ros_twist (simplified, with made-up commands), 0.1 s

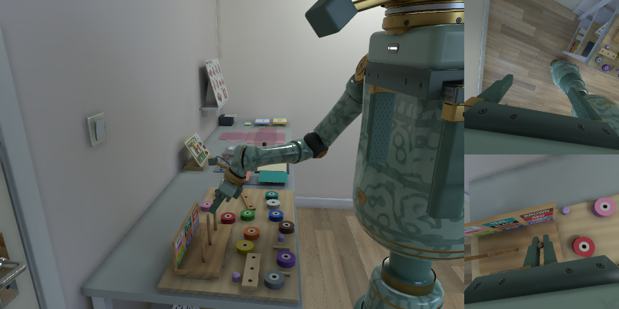R 527 -221 114, 53 -7 -85, -13 -99 0, 9. L 291 450 500, 0 0 -100, 0 -100 0, 110. Base. Camera 441 725 611, 2 -95 -31, -100 -1 -3

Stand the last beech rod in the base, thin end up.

right_twist: {linear: {x: 0.000, y: 0.000, z: -0.034}, angular: {x: 0.00, y: 0.00, z: 0.00}}
right_gripper: {position: 0.000}
left_twist: {linear: {x: 0.000, y: 0.000, z: 0.000}, angular: {x: 0.00, y: 0.00, z: 0.00}}
left_gripper: {position: 0.110}
cmd_vel: {linear: {x: 0.000, y: 0.000}, angular: {z: 0.00}}
